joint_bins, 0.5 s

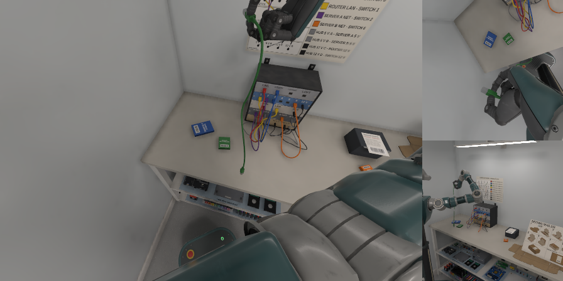R joints -30 99 71 109 131 -85 142, 422 -225 530, 33 92 -20, 12 -25 -96, 0, tips 20 36 106, 20 56 108, 6 45 63, -10 43 56, -22 42 51. Torso joints 720. Base. Camera 119 -32 631, 53 -21 -82, -37 -93 0

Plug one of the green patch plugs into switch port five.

123 107 120 139 146 170 145 0 128 126 129 127 130 129 128 128 128 128 128 128 128 128 128 128 128 128 128
